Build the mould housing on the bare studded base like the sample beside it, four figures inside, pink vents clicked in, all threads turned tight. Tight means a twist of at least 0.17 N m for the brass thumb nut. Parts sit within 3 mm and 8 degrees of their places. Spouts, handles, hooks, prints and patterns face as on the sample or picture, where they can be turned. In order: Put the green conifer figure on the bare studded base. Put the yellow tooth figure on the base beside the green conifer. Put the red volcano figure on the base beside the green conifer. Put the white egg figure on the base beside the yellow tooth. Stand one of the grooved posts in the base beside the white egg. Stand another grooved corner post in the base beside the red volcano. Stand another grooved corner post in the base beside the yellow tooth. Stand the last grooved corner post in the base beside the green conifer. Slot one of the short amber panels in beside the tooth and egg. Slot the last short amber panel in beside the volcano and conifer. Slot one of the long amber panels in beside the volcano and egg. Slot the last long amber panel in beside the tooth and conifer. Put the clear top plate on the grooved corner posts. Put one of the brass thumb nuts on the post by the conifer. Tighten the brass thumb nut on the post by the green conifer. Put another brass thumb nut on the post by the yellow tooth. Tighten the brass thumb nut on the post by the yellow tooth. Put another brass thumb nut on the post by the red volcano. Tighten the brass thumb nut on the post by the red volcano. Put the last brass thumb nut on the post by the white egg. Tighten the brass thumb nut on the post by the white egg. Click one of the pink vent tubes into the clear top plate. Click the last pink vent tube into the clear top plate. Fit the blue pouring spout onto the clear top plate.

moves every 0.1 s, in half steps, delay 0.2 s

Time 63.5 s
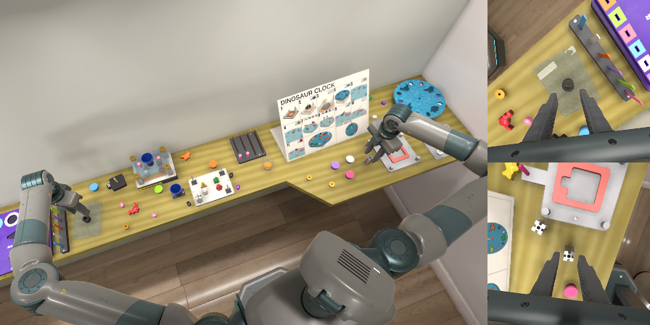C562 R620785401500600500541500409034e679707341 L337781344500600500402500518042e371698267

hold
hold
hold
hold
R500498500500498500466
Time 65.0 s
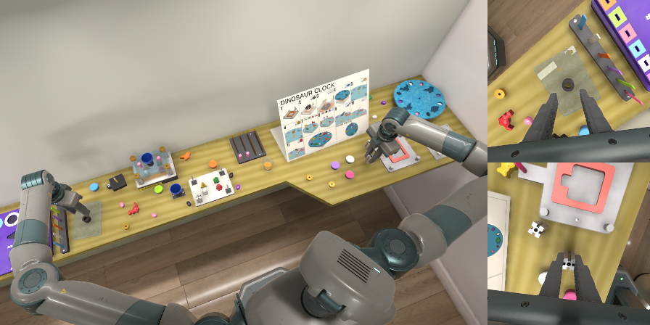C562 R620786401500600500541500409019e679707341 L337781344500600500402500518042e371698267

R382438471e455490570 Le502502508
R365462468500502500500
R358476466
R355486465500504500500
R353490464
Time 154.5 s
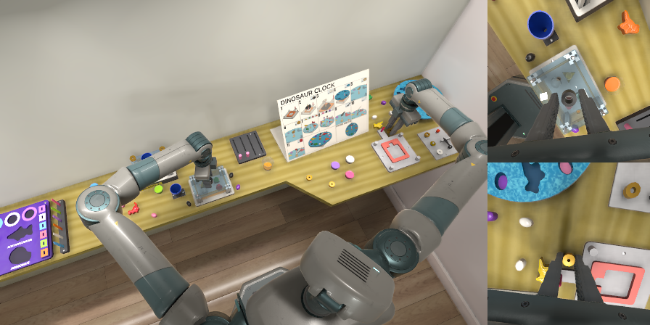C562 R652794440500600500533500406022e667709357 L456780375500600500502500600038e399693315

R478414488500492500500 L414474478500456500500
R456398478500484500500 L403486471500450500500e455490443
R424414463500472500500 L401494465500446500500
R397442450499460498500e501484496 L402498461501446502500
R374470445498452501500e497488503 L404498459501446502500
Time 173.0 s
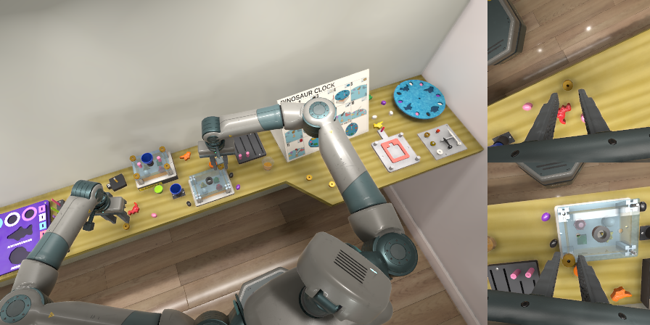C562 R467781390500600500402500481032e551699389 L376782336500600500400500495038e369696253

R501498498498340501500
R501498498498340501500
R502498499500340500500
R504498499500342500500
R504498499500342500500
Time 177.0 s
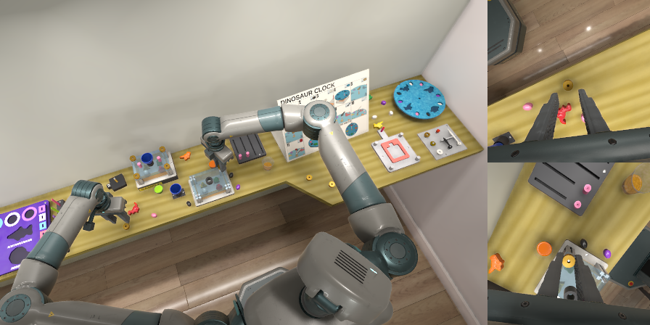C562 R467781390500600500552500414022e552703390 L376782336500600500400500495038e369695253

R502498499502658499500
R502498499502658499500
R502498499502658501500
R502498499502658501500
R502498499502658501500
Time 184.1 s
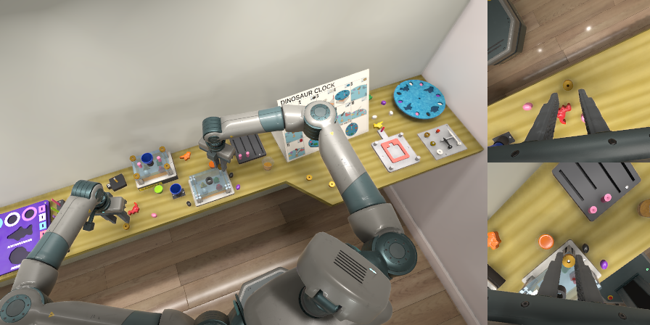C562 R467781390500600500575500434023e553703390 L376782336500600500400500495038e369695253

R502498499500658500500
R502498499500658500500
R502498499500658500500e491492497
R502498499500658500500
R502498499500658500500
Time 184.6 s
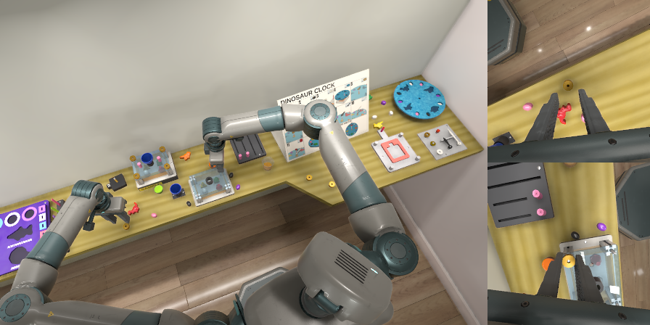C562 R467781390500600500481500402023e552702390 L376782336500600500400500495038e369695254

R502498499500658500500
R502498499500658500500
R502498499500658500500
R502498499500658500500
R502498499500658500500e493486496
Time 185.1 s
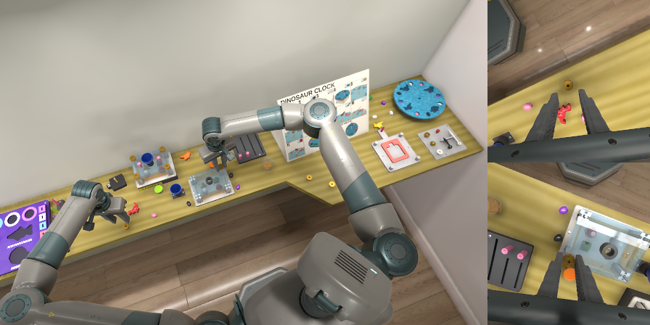C562 R467781390500600500406500467023e552700389 L376782336500600500400500495038e369695253

R502498499500658500500
R502498499500658500500
R502498499500658500500
R504498499500650500500
R504498499500612500500
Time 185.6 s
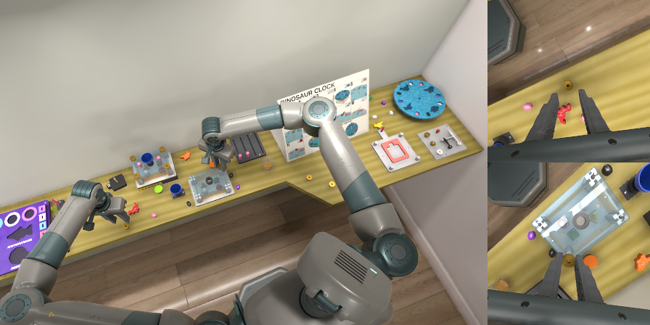C562 R467781390500600500424500565023e551697389 L376782336500600500400500495038e369695253

hold
R504498499500530500500
hold
hold
hold
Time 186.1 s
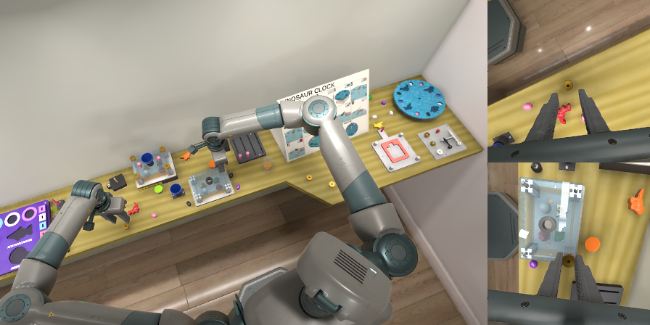C562 R467781390500600500472500596023e551696389 L376782336500600500400500495038e369695253

hold
R504498499500454500510
R504498499500406500509
R502498499500368500500
R502498499501350502500
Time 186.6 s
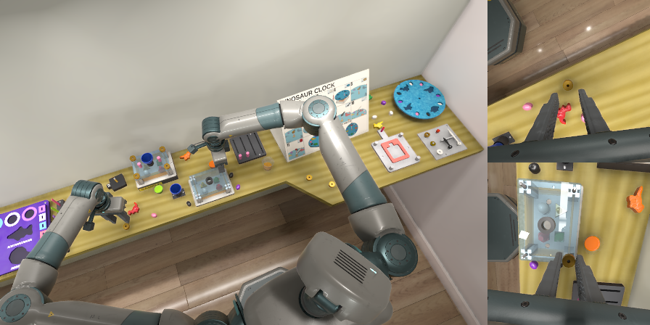C562 R467781390500600500464500593032e551697389 L376782336500600500400500495038e369695253

R502498499501346502500
R504500499500342500500
R503498497500342500500
R502498499500342500500
R502498499500342500500
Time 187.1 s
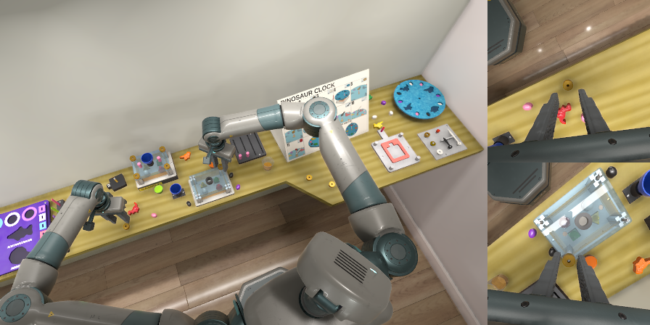C562 R467781390500600500403500523032e552699389 L376782337500600500400500495038e369695253

R502498499500342500500
R502498499500340500500e498506499
R501498498498340501500
R504498499498340501500
R503498497498342501500
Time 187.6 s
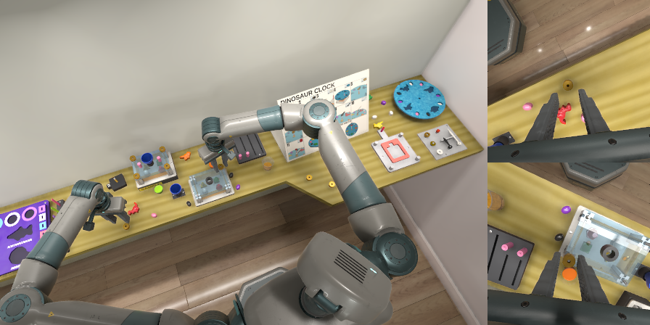C562 R467781390500600500431501427032e552701389 L376782336500600500400500495038e369695253

R504498499500342500500
R504498499500342500500
R502498499500342500500
R502498499498342501500
R502498499498342501500
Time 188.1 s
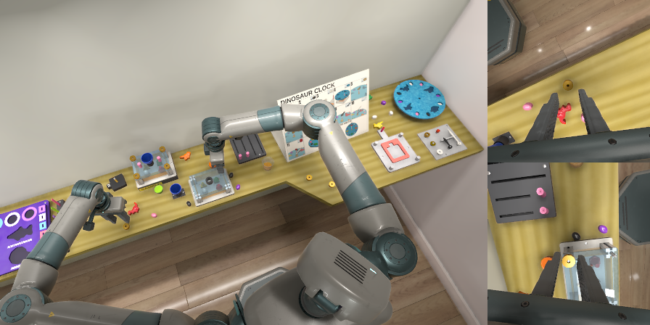C562 R467781390500600500529500404032e552703390 L376782337500600500400500495038e369695253

R502498499498342501500e498502499
R504498499500342500500
R504498499500340500500
R503498497500340500500
R501498498500340500500
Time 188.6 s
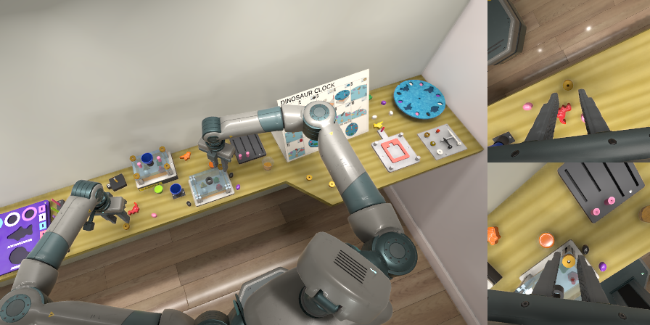C562 R467781390500600500597500476032e552703390 L376782337500600500400500495038e369695253

R502498499500342500500
R502498499500342500500
R504498499500342500500
R504498499500350500500
R504498499500388500500
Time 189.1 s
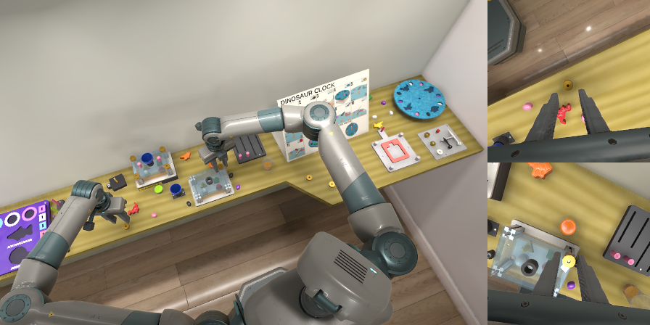C562 R467781390500600500569500573032e552705390 L376782336500600500400500495038e369695253

R504498499500432500500
hold
hold
hold
hold
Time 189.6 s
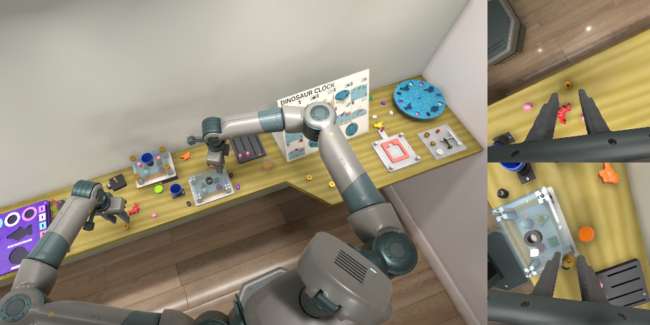C562 R467781390500600500516500599032e552705390 L376782336500600500400500495038e369695253

R502498499500504500468
R502498499500514500500
R502498499500548500500
R502498499500588500500
R502498499500618500500
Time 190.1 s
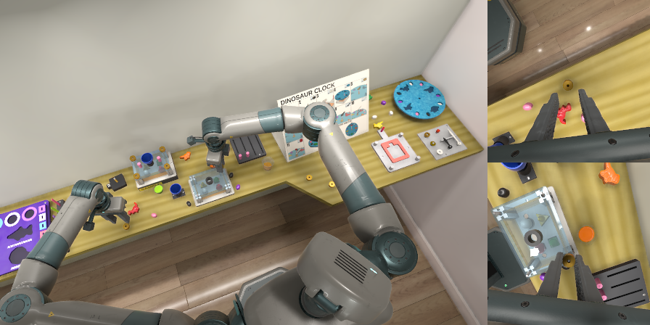C562 R467781390500600500519500598022e552705390 L376782336500600500400500495038e369695253

R502498499500634500500e493496498
R502498499500640500500
R502498499500642500500
R502498499500642500500
R502498499502642499500
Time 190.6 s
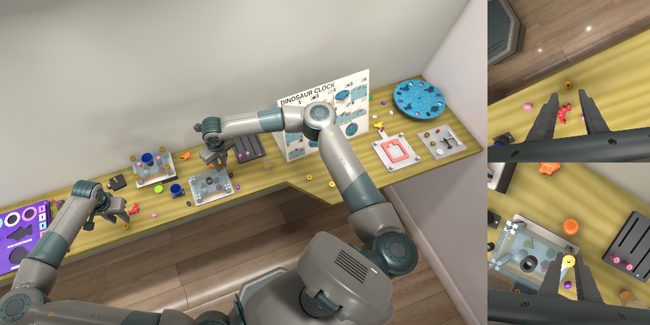C562 R467781390500600500587500549022e552704390 L376782336500600500400500495038e369694254

R502498499502642499500
R502498499502642499500
R502498499500644500500e495490497
R504498499500636500500
R504498499500602500500
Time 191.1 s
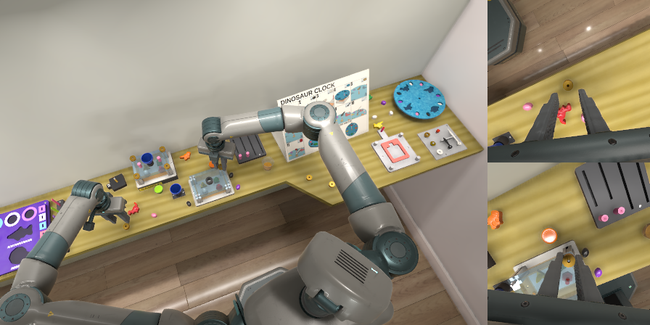C562 R467781390500600500595500467022e552704390 L376782336500600500400500495038e369694254

hold
hold
hold
hold
hold
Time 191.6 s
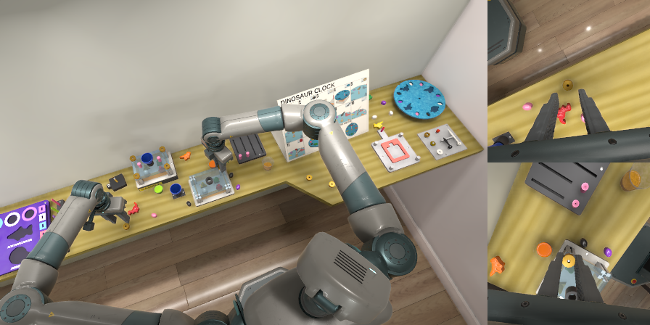C562 R467781390500600500564500424022e552702390 L376782337500600500400500495038e369695253

R504498499500534500500
R504498499500568500500
R504498499500602500500
R504498499500622500500
R504498499500632500500
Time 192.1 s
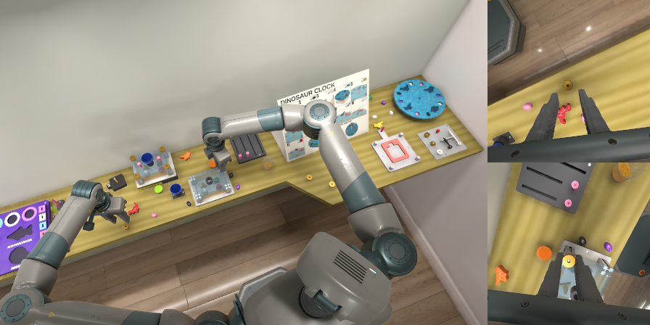C562 R467781390500600500542500409022e552702390 L376782336500600500400500495038e369695253

R504498499500630500500
R504498499500598500500
hold
hold
hold
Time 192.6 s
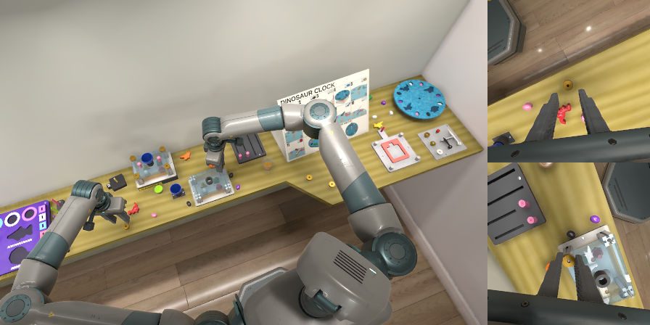C562 R467781390500600500473500404022e552702390 L376782336500600500400500495038e369695253

hold
hold
R504498499500534500500
R504498499500568500500
R504498499500602500500
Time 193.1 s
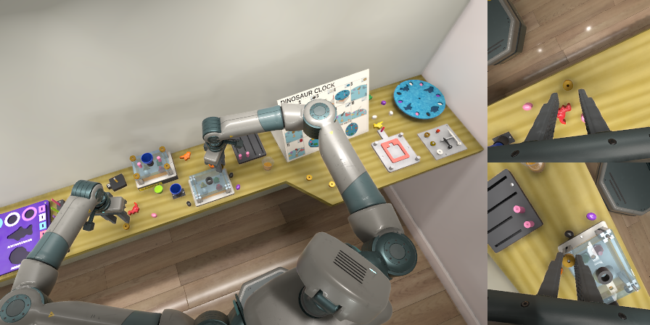C562 R467781390500600500465500406022e552701390 L376782336500600500400500495038e369695253

R504498499500622500500
R504498499500632500500
R504498499500630500500
R504498499500596500500
R504498499500558500500
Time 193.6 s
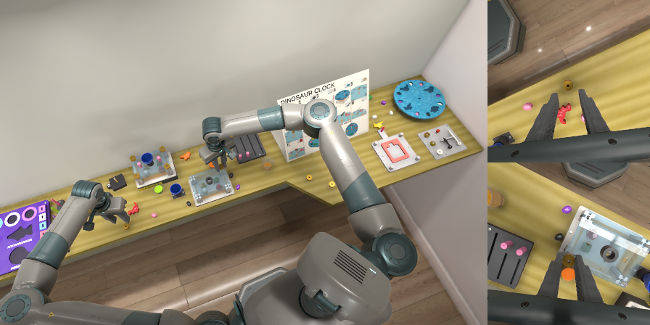C562 R467781390500600500414500448022e552701390 L376782336500600500400500495038e369695253

hold
hold
hold
hold
R504496499500502500516 L504516493
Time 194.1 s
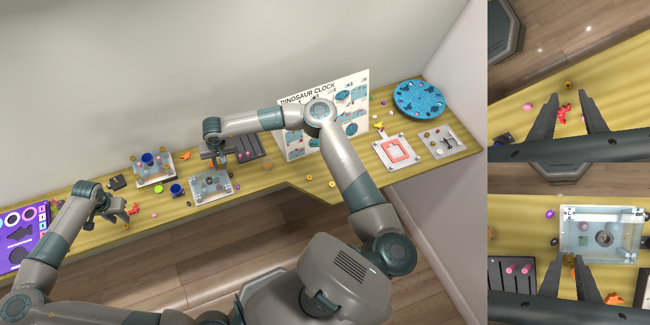C562 R467781390500600500402500479022e552700390 L376782336500600500400500495038e369695253

L505534488500502500500
L504556484
R501492498 L504566484
R503476497 L502562487500502500500
R511458496500498500500 L504548493
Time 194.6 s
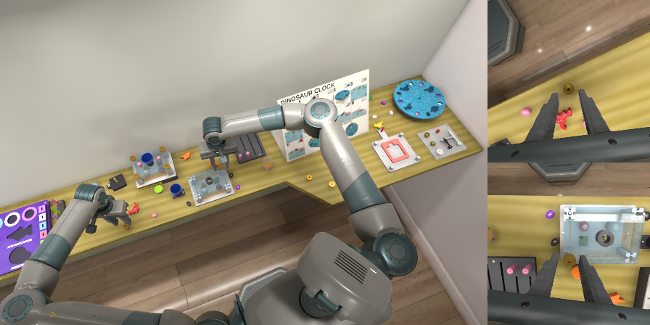C562 R467781390500600500402500480038e552700390 L376788335500600500400500496038e369697253

R544442495500488500500 L503528497
R579438490500478500500 L504512499
R613450486500468500500
R635468484500460500500e620474522
R645484481499458498500
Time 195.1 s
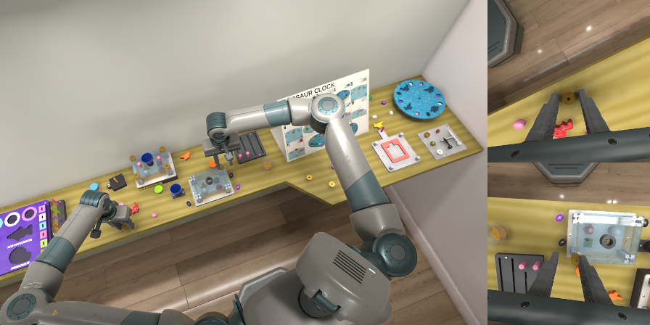C562 R476772389499600500404500471038e561694392 L376796334500600500400500497038e369701253

R649492481499456498500
R650498479499456498500
R651500481499456498500
R651500481498454499500
R651500481498456499500
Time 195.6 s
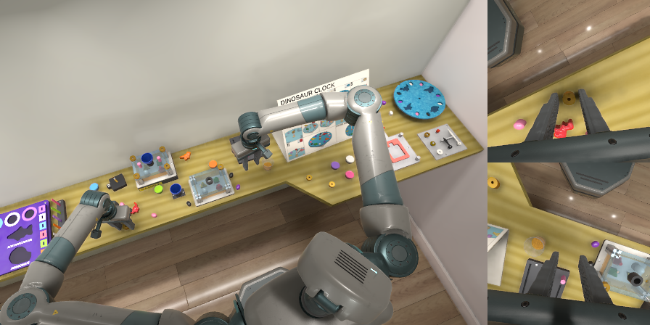C562 R503770386500600501416500445038e588692394 L376796334500600500400500497038e369701253

R650500479498456499500e644506479
R650500479499456498500e644504470
R650498479499456498500e645506462
R649498481499456498500e645510453
R649498481499456498500e648514444
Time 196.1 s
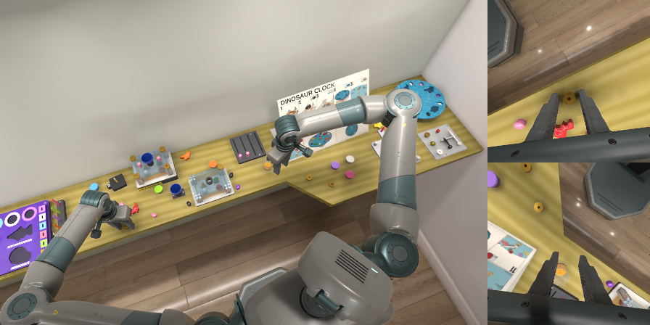C562 R532770382500600501436500423038e616693390 L376796334500600500400500497038e369701253

R649500479498456499500e647516434
R649506479498456499500e642520425
R647514480499456498500
R638532480500458500500
R624548483500462500500
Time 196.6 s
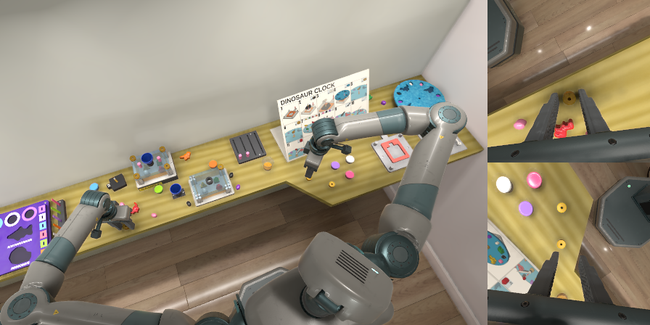C562 R560771379500600500461500408038e645696376 L376796334500600500400500497038e369701253

R592560486500472500500
R558560491
R530544495499492498500
hold
hold
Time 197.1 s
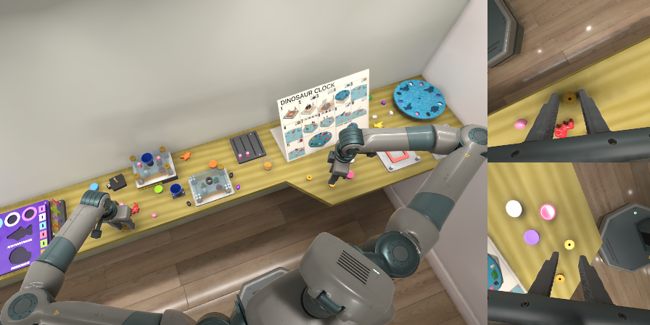C562 R577781377500600500478500402038e661703364 L377795334500600500400500497038e369701254

hold
hold
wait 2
R498500499 L499498498
hold
hold
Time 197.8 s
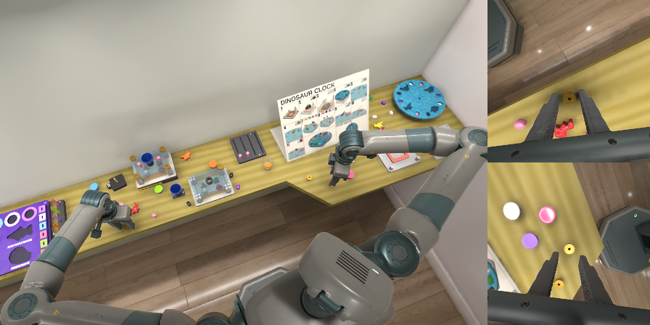C562 R577782377500600500478500402038e661704364 L376796334500600500400500497038e369701254

R499498498 L499498498
hold
hold
L499500498500500500462
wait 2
L501498498
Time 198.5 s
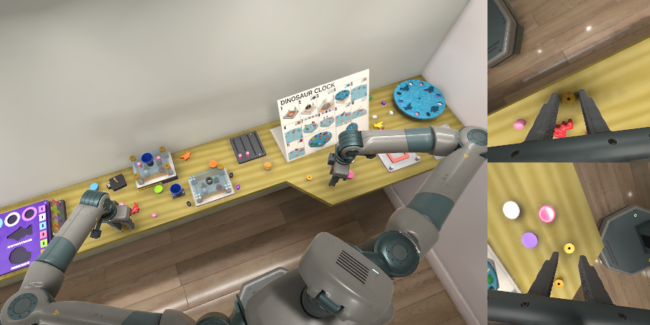C562 R577782376500600500478500402038e660704364 L376796334500600500400500497023e369701253

L501496498
L501490498
L501472498
L504450501501498502500
L521424512501490502500
L542410527500480500500e506462527
L567414546500468500500e512456553
